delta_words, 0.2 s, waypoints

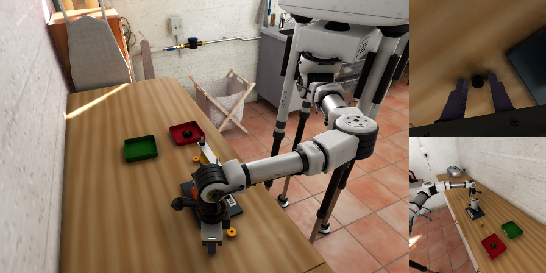R 4 622 368, 0 100 -1, 0 1 100, 33. Base. Camera 1561, -1 60 80, 100 2 0

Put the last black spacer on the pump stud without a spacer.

R up 1 close 33 B500500500
